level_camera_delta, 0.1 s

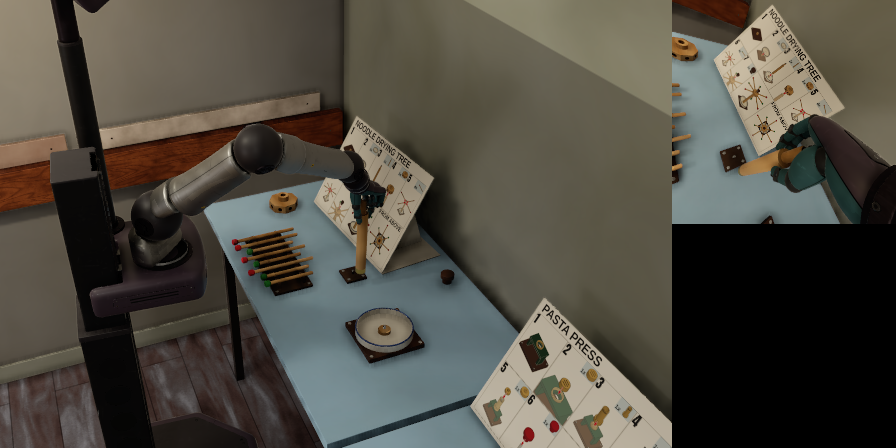R 67 1121 1737, 0 100 0, 49 0 87, 22, tips 15 26 125, 23 63 125, 6 63 125, -10 43 56, -22 42 51. Base. Camera 2115, 0 55 83, 100 0 0

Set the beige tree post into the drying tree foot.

R510495458501477500485t500514497i499495498m500492497r500500500l501499501 B500500500
